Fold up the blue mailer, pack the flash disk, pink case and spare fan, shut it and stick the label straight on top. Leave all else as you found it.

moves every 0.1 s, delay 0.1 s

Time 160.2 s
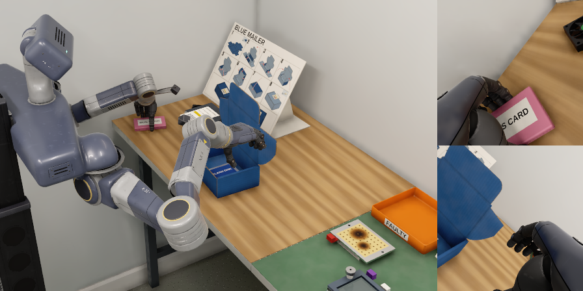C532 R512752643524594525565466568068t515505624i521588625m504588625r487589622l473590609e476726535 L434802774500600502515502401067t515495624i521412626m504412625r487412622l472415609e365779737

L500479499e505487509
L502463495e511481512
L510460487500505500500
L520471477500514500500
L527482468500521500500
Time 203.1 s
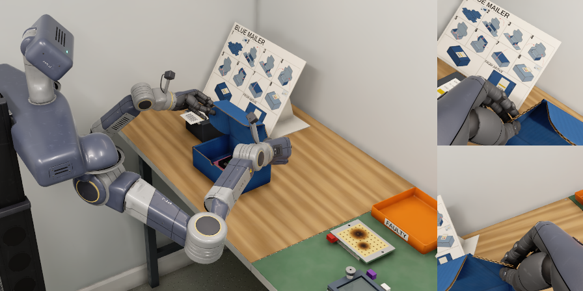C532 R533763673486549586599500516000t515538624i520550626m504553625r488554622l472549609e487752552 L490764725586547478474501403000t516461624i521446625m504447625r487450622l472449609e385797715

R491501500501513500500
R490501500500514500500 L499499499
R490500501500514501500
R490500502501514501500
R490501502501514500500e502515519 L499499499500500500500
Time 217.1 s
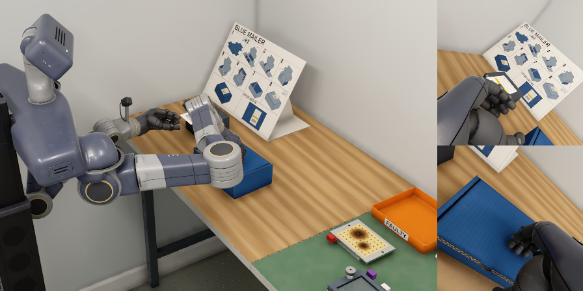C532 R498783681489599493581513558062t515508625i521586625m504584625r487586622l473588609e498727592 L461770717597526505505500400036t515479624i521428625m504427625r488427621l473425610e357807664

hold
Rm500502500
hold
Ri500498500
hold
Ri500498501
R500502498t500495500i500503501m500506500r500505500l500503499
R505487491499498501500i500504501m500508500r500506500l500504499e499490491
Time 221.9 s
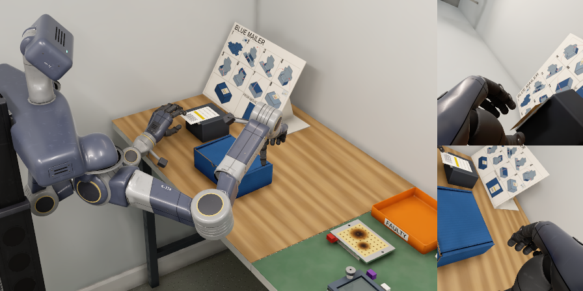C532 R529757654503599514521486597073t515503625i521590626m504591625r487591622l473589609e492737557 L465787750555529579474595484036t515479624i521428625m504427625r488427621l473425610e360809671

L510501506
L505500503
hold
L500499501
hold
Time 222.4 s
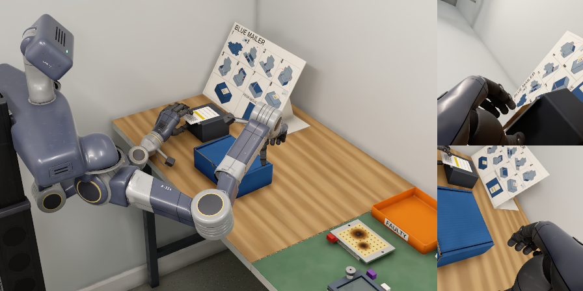C532 R529757654503599514521486597073t515503625i521590626m504591625r487591622l473589609e492737557 L468787752555529579474595484036t515479624i521428625m504427625r488427621l473425610e363809674

hold
Lt500495500i500504500m500504500r500504500l499502500
Li500505500m500505500l499503500
Lt500495500i500505500m500505500r500504500l500504500
Lt500496500i500505500m500505500r500504500l500504500
Lt500496500i500505500m500505500r500504500l500505500
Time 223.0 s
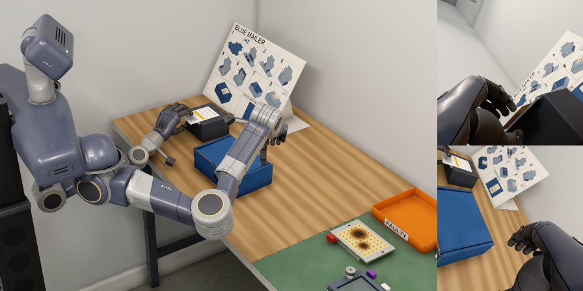C532 R529757654503599514521486597073t515503625i521590626m504591625r487591622l473589609e492737557 L468787752555529578474595484026t515473624i521433625m504433625r488431621l472428610e363809674

Lt500496500i500505500m500505500r500504500l500505500
Lt500496500i500505500m500505500r500504500l500505500
Lt500496500i500505500m500505500r500504500l500506500
Lt500496500i500505500m500505500r500504500l500506500
Lt500496500i500505500m500505500r500504500l500506500
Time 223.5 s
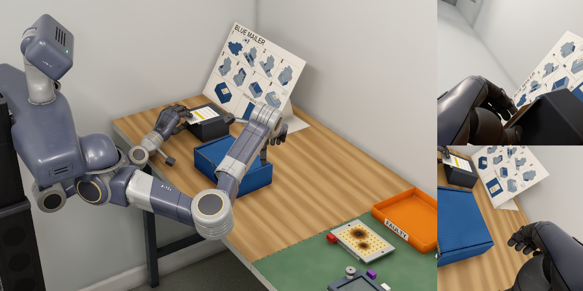C532 R529757654503599514521486597073t515503625i521590626m504591625r487591622l473589609e492737557 L468787752555529578474595484012t515467624i521441626m504441625r488438621l472437610e363809674

Lt500496500i500506500m500505500r500504500l500506500
Lt500496500i500501500m500505500r500504500l500506499
Lt499496500i500500499m500505500r500504500l500506499
L499501500t499496500m500501499r500504500l500504500
Lt500495500r500504500
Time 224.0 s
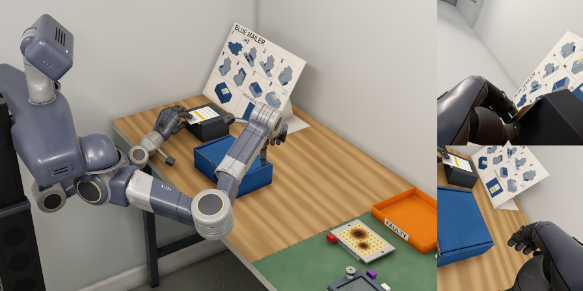C532 R529757654503599514521486597073t515503625i521590626m504591625r487591622l473589609e492737557 L468787752555528579474595484002t515462624i521443626m504446626r488444621l472445609e363809674

Lt500499500i500502500m500503499r500507500l500503500
Lt501495498i499505499m500505499
Lt501489495i499508497m500507498
L498500500t502485493i499509496m500507496r500503499
L493498497m500507497r500503498
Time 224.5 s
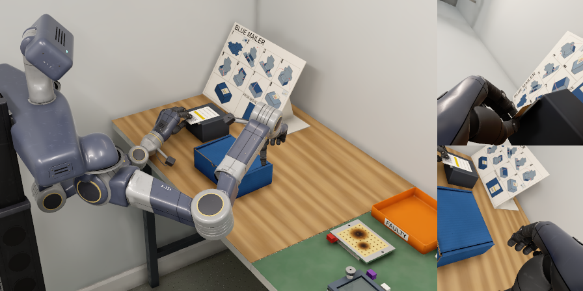C532 R529757654503599514521486597073t515503625i521590626m504591625r487591622l473589609e492737557 L468787752555528579474595484000t515458623i521445625m504447626r487450622l472450609e363809674

L487495493i500509497r501504498l500501500
L483488490t500486495m501507497
L481481488t500486495r500501500
L485475491t500492497i499507497m500504498
L490469495m500504498
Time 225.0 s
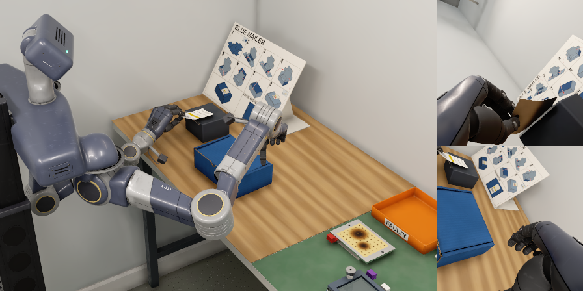C532 R528756654503599514521486597073t515503625i521590626m504591625r487591622l473589609e492737556 L462781748555529578474595484000t517456623i521445625m504448626r488453621l472450609e359809669

L494465497
L495464498i500507498r500501500
L496477498
hold
hold
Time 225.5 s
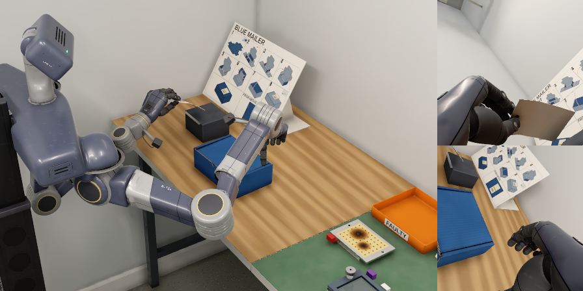C532 R529757654503599514521486597073t515503625i521590626m504591625r487591622l473589609e492737557 L459766746555529578474595484000t517457623i521445625m504448626r487453621l472450609e360809670

L499499501
hold
hold
L512497481501500500500
L526495461502499501500
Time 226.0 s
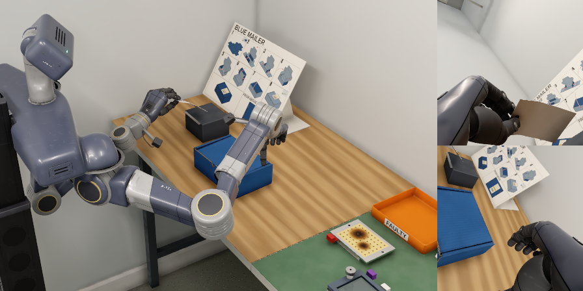C532 R529757654503599514521486597073t515503625i521590626m504591625r487591622l473589609e492737557 L461766744555528579474595484000t517457623i521445625m504448626r487453621l472450609e360809671

L532494454t500491497m500503499
L532495454501499501500t501490496i499508497
L531496455502499501500t501488495i499509496m500504498r500501500
L531497455502499501500t501486494e536496528
L530499455502499502500
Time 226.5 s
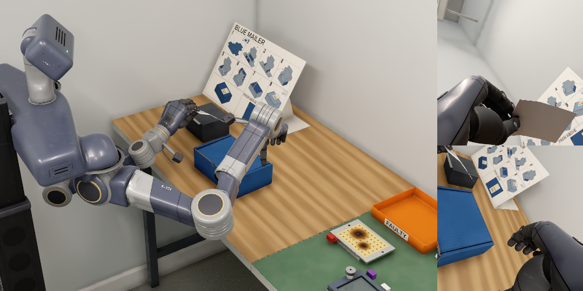C532 R529757654503599514521486597073t515503625i521590626m504591625r487591622l473589609e492737557 L480763718553526581472595487000t517457623i521445625m503448626r487454621l472450609e374809685

L530501456
L531503455501499501500t501487495i500510496r500499500
L530505456501499501500
L530506456502499501500
L528505459
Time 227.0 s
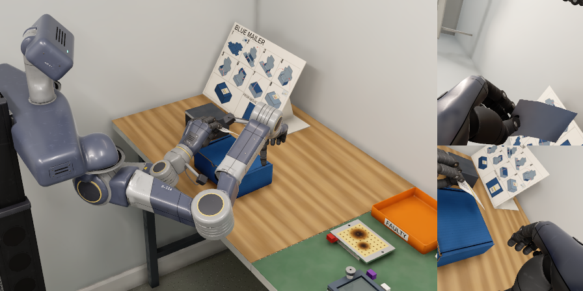C532 R529757654503599514521486597073t515503625i521590626m504591625r487591622l473589609e492737557 L497766693550525583470595490000t517457623i521445625m503448626r487453621l472450609e399801688

L516502475
L504500492500500501500
L498500501
hold
hold
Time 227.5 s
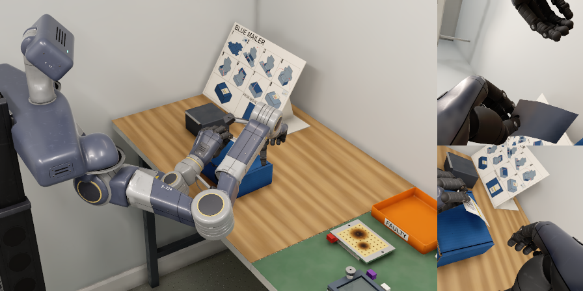C532 R529757654503599514521486597073t515503625i521590626m504591625r487591622l473589609e492737557 L502766687549525583469595490000t517457623i522445625m503448626r487453621l472450609e405799686

hold
L500502500502500503500
L500504501504500506500
L499505501504500507500
L499504500504500507500
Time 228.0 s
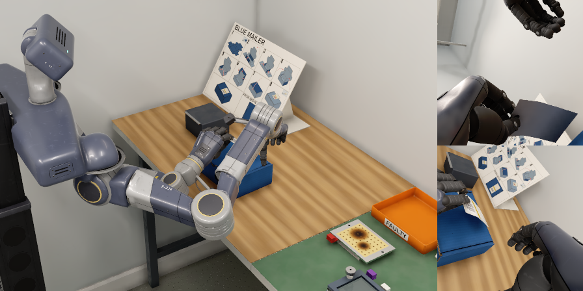C532 R529757654503599514521486597073t515503625i521590626m504591625r487591622l473589609e492737557 L502768687548525584462592494000t517457623i522445625m503448626r487453621l472450609e404799686

L499503500503500505500
L499501501
hold
hold
hold
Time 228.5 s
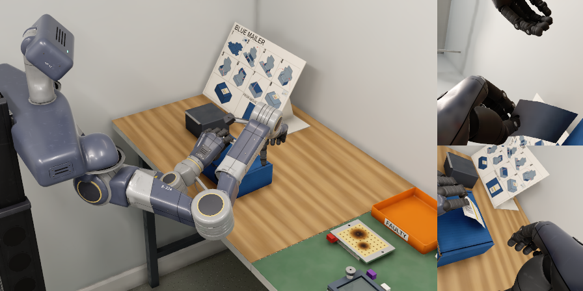C532 R529757654503599514521486597073t515503625i521590626m504591625r487591622l473589609e492737557 L502769687547525585458591497000t517457623i522445625m503448626r487453621l472450609e403799686

hold
R496507521493494500500 L499501500499499500500
R494515543485488501500 L499503500
R493518553482486501500e517481570 L499506502499500501500
R492518551484486501500e510483572 L498509502498500502500
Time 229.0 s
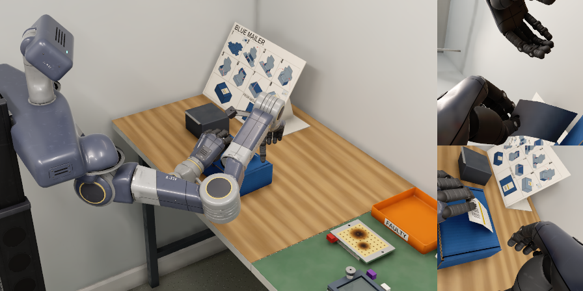C532 R528761665501600500510500600073t515503625i521590626m504591625r487591622l473589609e496734568 L502770687546526585458591496000t517457623i522445625m503448626r487453621l472450609e404799686

R488519544487488500500e503492564 L495508499497500504500
R483523538490491500500e498499553 L494506496496500507500
R478529530495495500500 L494508495494500508500
R476532522 L495510496493500509500
R482529512 L497510498494500509500
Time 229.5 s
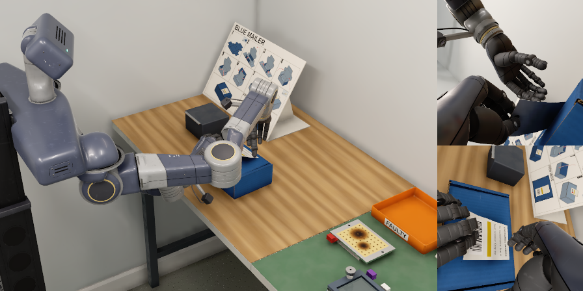C532 R518777687501598481493519598073t515503625i521590626m504591625r487592622l473589609e498733599 L500776686541540582446583487000t517457623i522445625m503448626r487453621l472450609e402800684

R491521504 L498509498494500509500
R495513499 L497508499493500509500t501487495i499511496r500501500
R496507498i500501500 L497507499494500508500
R497507498 L498505499496500505500
R497506498498500500500
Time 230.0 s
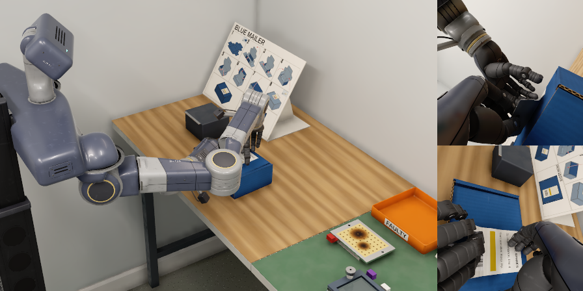C532 R516782688501599483494517598072t515503625i520590626m503590625r487592622l473589609e498737598 L499781685535553577435573479000t518457623i522445625m503448626r487454621l472450609e403800683

Rm501501501
R498506498i502502500
Lt500490496i499509496m501503499
Lt500497499i499503499m500501500
Ri502503500 Lt500501500i500499500m500499500r500499500l500499500
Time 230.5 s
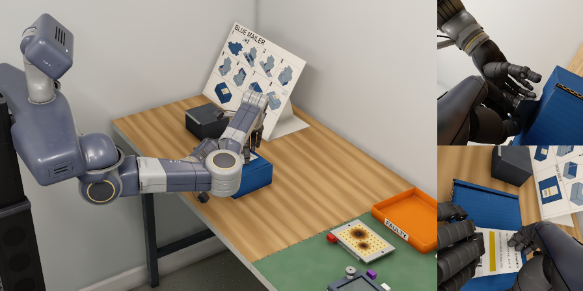C532 R516782688502599484494516598072t515503625i520590626m504590625r487592622l473589609e498737598 L499782685535554577434572479000t518457623i522445625m504448626r487454621l472450609e403800683

Lt500502500i500498500m500498500r500497500l500497500
Lt500503500i501497500m500496500r500496500l500496500
Lt500504500i500496500m500495500r500495500l500495500
Rm501502502 Lt499511500i500493500m500490499r500485501l500487500
Lt497513500r500487501l500489500
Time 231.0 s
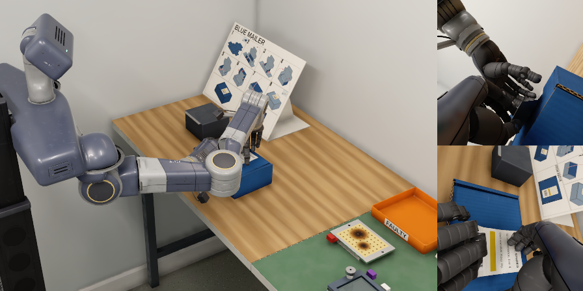C532 R516782688502599484494516598073t515503625i522591626m504590625r487592622l473589609e498737598 L499781685535554577434572479007t518463623i522440625m503441626r487446621l473443609e403800683

Lt496513501i499497500r500490500l499491500
Ri500501499 Lt495511501l500496500
Rm500503501
Rm500504501 Lt496505500
Ri499499501
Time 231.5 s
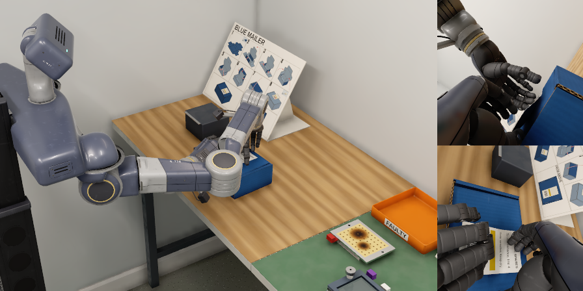C532 R516782688502599484494516598073t515503625i522592625m504589625r487592622l473589609e498737598 L499781685535554577435573479024t515475624i521437625m503436625r487436621l473434609e403800683

Rm500504501 Lt500498500
L500500501t501495500
Ri499498500m501504501 Lt502494500
Rm501505501
hold
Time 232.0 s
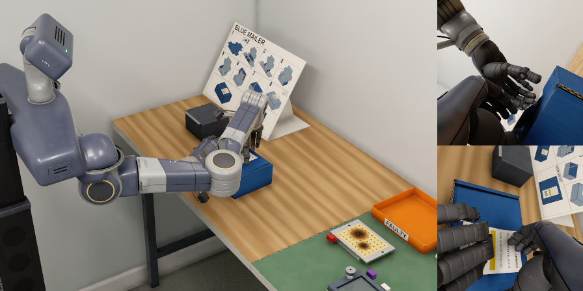C532 R516782688502599484494516598073t515503625i521592625m504590625r487592622l473590609e498737598 L499781685535554577434572479020t514472624i521437625m503436625r487436621l473434609e403800683

L500499502
hold
Ri500498500
Rm501506501
hold
L500497500503500497500t500509500i500491500m501491500r500490500l500491500
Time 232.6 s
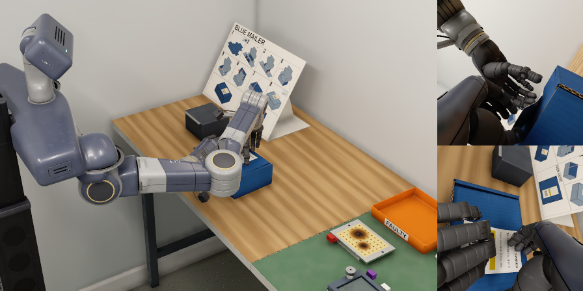C532 R516782688502599484494516598072t515503625i521590625m504590625r487592622l473590609e498737598 L499781685535554577434572479019t515470624i521437625m503436625r487436621l473434609e403800683

L502490500507500490500t500517500i500482500m501483500r500482500l499483500
Rm500506502 L503486500510500486500t500522500i500478500m500484500r500483501l499482501
L502484499511500485500m500485500r500486500l501489500
L501488499509500488500r500492500
Ri500501500m500507502 L501494500504500494500l501496499
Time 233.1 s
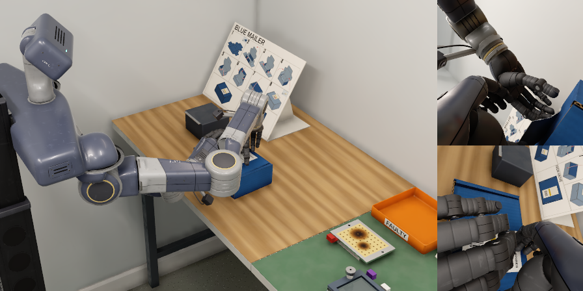C532 R516782688502599484494516598072t515503625i521589625m504590625r487592622l473590609e498737598 L501774685544533584451587491063t515493624i521414626m504415625r487415622l473414610e403800684

Lr500498500
Rm500507501
hold
L493499499499500501500t500503500i500497500m500497500r500497500l500497499
Rm500507501 L484498497497500504500
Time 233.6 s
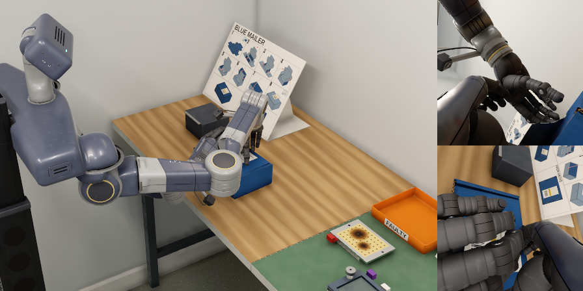C532 R516782688502599484494516598072t515503625i521590625m504590625r487592622l473590609e498737598 L500773685544531584453588492068t515495624i521412626m504412625r487411622l473409609e402800685

Rm500508501 L478497498496500506500
L476497503495500508500i500499500
L481498506495500507500
L491499505
L498500502
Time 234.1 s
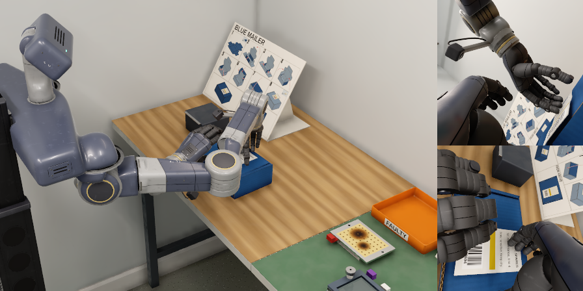C532 R516782688502599484494517598073t515503625i521590625m504591625r487592622l473590609e498737598 L490773685541542581444581486073t515497624i521410626m504410625r487409622l473407608e396803684

hold
Rm500508502
hold
L499500502499500499500
L496502506494503498500
L493504511488507496500
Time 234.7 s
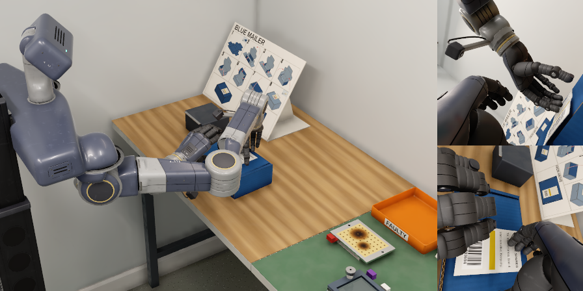C532 R516782688502599484494516598073t515503625i521590625m504590625r487592622l473590609e498737598 L490773686542543580444582485073t515497624i521410626m504410625r487409622l473407608e395803684

L491505513486508495500
L490505514486508495500
L491505514486508495500
L491505514486508495500
Rm500509501 L492507513486508495500
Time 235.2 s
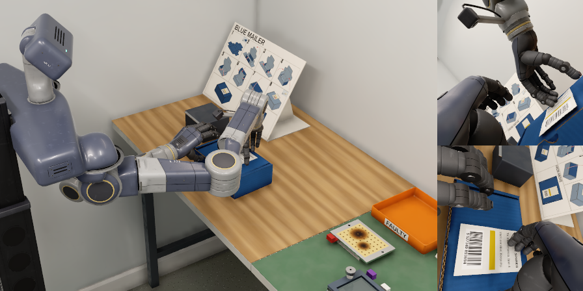C532 R516782688502599484494516598073t515503625i521590625m504590625r487592622l473590609e498737598 L486776692557557559448581471073t515497624i521410626m504410625r487409622l473407608e380808684

R497506498 L494510512488506495500
R489506492e501498493 L501515510493503497500
R481505485 L506518508
R476505482m502506501 L505512504
R475506482m503501501
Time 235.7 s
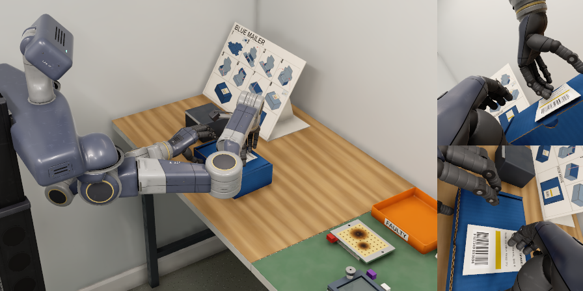C532 R511782685502599484494516599077t515503625i521590625m502598625r487592622l473590609e498736591 L487784697564562546450579464073t515497624i521410626m504410625r487409622l473407608e372809682

R475506482m504497501
R475507482m504494501e500500486
R476508481m504492502e500497487
R478506482m503491502e499499488 Le500500501
R485505487m502491502
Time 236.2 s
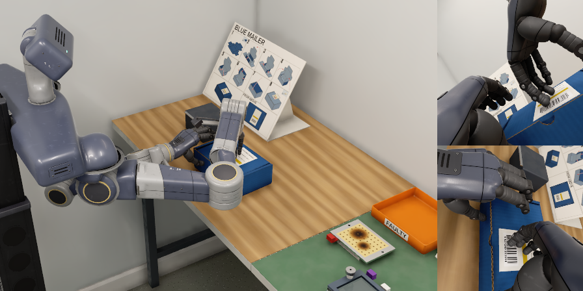C532 R499783676502599484494516599076t515503625i521591625m504597625r487592622l473590609e498737581 L487784697564562546450579464073t515497624i521410626m504410625r487409622l473407608e373809682

Rm501492501
R498505497m501494500
Rm500495500
hold
hold
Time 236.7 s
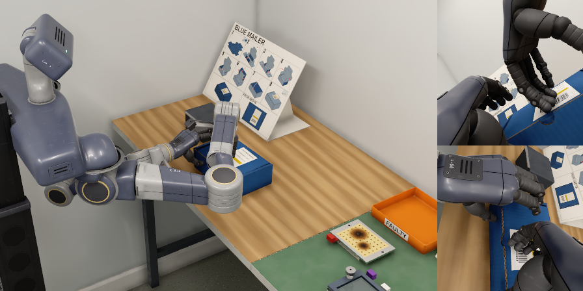C532 R496783675502599483494517598072t515503625i521591625m505589625r487592622l473590609e498737581 L487784697564562546450579464073t515498624i521410626m504410625r487409622l473407608e373809682

L499499499
hold
Rm499499501
hold
Rm499500501
hold
R503495495t500492500i500509500m499511501r500508500l499509496 L490496501
R509480491499502500500t500490500i500510500m499515501r500509500 L473489505
R517469487503504500500i500508500m500512500r500508500l499509496 L462484513
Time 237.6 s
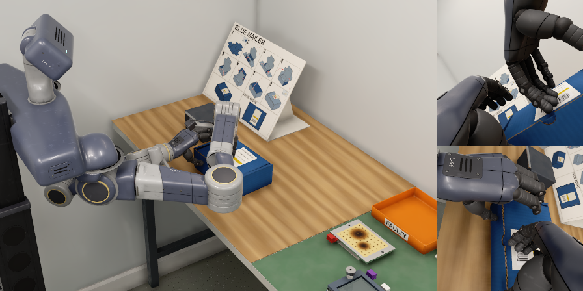C532 R497781673501598482494518598083t515498625i521596626m504595626r487596622l473594607e498735580 L484782697564562546450579464073t515498624i521410626m504410625r487409622l473407608e368809680

R523470483507506500500m500504499e497495476 L461481523
R529476480509508499500m500499499e495499472 L464479531e475498482
R532478480510509499500e494502472 L466480533e483499483
R533478480510509499500e494504475 L474485525
R533478479510508499500e493506478 L488492512
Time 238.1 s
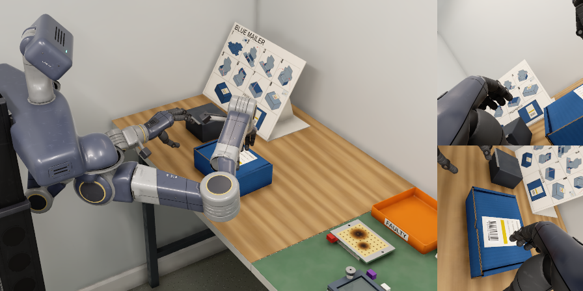C532 R513767664501600497508503600093t515493625i521601625m504601625r487601622l472600605e495735565 L464772711564562546450579464073t515498624i521410626m504410625r487409622l473407608e355809671

R532479479510508499500e493506480 L497498503
R532479480510508499500e493504482
R524484484507506500500
R510492493503503500500
hold
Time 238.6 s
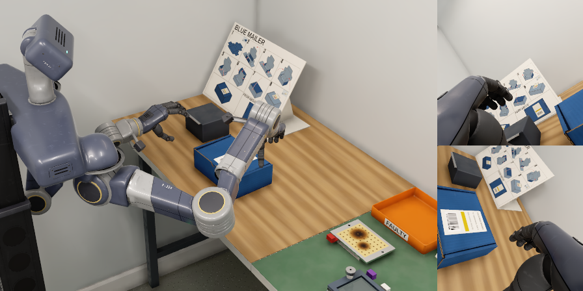C532 R529757655502599514521486597093t515493625i521601625m504601625r487601622l472600605e492737557 L463771713564562546450579464073t515498624i521410626m504410625r487409622l473407608e355808670

hold
hold
hold
hold
L498500500
hold
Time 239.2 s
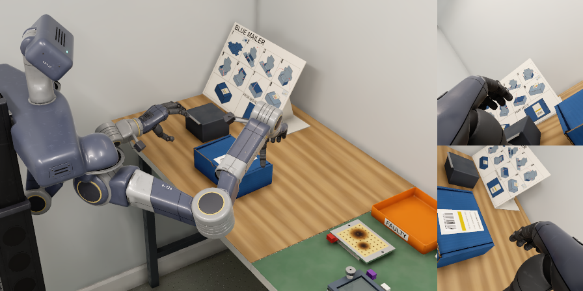C532 R529757655503599513521486597093t515493625i521601625m504601625r487601622l472600605e492737558 L463771713564562546450579464073t515498624i521410626m504410625r487409622l473407608e355808670

hold
hold
R499499500
hold
hold
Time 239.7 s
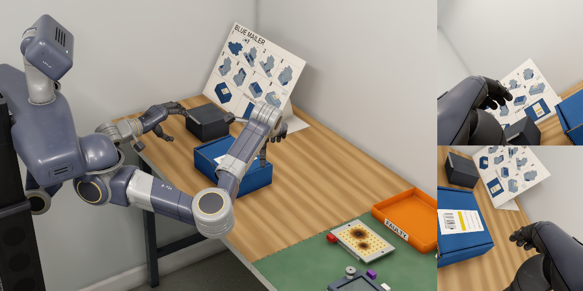C532 R529757655503599513521486597093t515493625i521601625m504601625r487601622l472600605e492737558 L463771713564562546450579464073t515498624i521410626m504410625r487409622l473407608e355808670

hold
hold
hold
hold
hold
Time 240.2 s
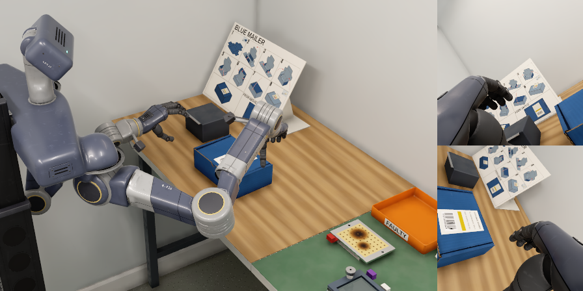C532 R529757655503599513521486597093t515493625i521601625m504601625r487601622l472600605e492737558 L463771713564562546450579464073t515498624i521410626m504410625r487409622l473407608e355808670

done
